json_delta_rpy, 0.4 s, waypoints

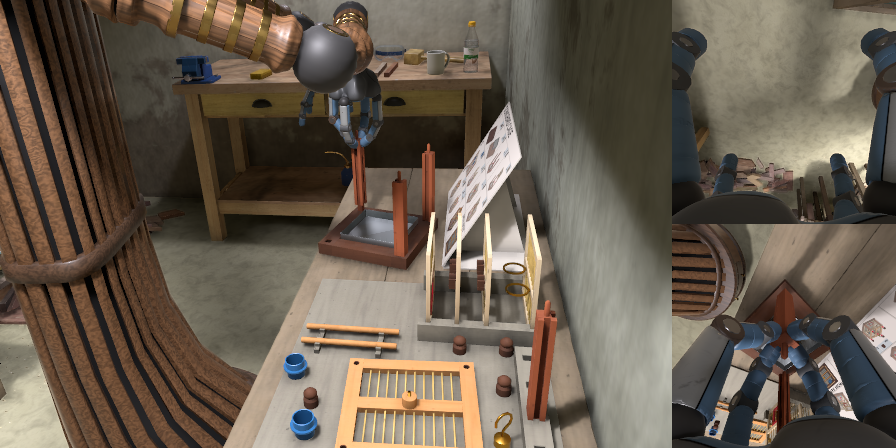R 508 262 226, 0 0 -100, 92 -39 0, 16, tips 0 -17 178, 18 0 178, 0 18 177, -17 0 178. L 366 939 105, 0 0 -100, 67 -74 0, 195, tips 0 110 179, 110 0 179, 0 -110 179, -110 0 179. Camera 584 -1123 673, -9 89 -44, 100 7 -7

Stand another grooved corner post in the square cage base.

{"right": {"position": {"x": -0.4, "y": -0.2, "z": -9.9}, "grip": 0.00, "thumb": {"thumb_x": 0.0, "thumb_y": 28.5, "thumb_z": -20.1}, "index": {"index_x": -41.1, "index_y": 0.0, "index_z": -33.0}, "middle": {"middle_x": 1.1, "middle_y": -40.5, "middle_z": -32.6}, "ring": {"ring_x": 41.0, "ring_y": -3.5, "ring_z": -32.0}}, "left": {"position": {"x": -0.4, "y": -0.2, "z": 0.4}}}
